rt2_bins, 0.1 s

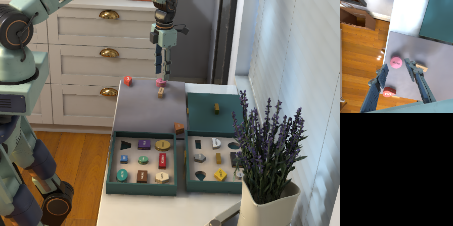R 464 459 68, 0 0 -100, 48 -88 0, 52. Base. Camera 466 -1461 1015, 2 86 -51, 100 1 5

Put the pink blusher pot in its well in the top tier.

0 128 128 123 129 128 129 158 128 128 128
